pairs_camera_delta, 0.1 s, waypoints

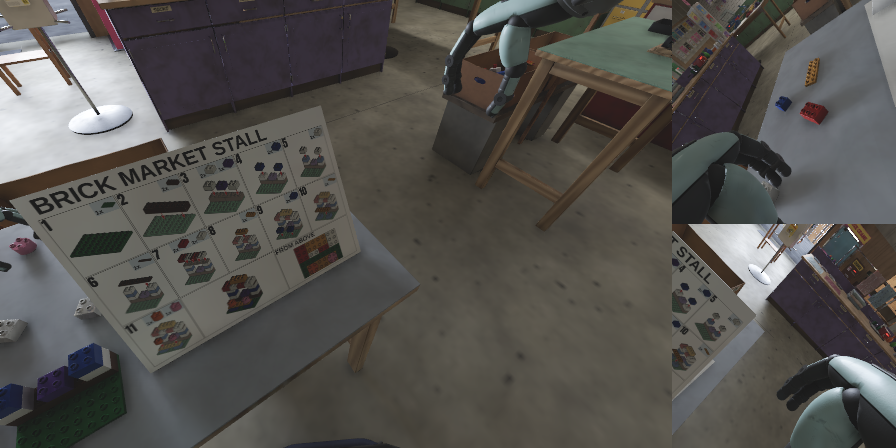R 166 -156 332, -1 65 76, -49 -67 56, 52, tips 13 7 104, 18 71 105, 3 71 105. L -529 43 460, 0 65 76, -25 73 -63, 51, tips 12 -7 104, 18 -71 105, 3 -71 105. Base. Camera 1273, 2 -64 -76

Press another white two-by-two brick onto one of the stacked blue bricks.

R: position x=+1 y=+0 z=+1 rotation rx=-0.1 ry=+0.2 rz=+0.4 grip=-1 thumb thumb_x=+0 thumb_y=+1 thumb_z=+0 index index_x=+0 index_y=+0 index_z=+0 middle middle_x=+0 middle_y=+0 middle_z=+0 | L: position x=-23 y=-38 z=+41 rotation rx=+0.6 ry=-7.9 rz=-8.3 grip=+1 thumb thumb_x=+0 thumb_y=+0 thumb_z=-1 index index_x=+0 index_y=+0 index_z=+0 middle middle_x=+0 middle_y=+0 middle_z=+0 | base forward=+0 left=+0 turn_left=-0.1
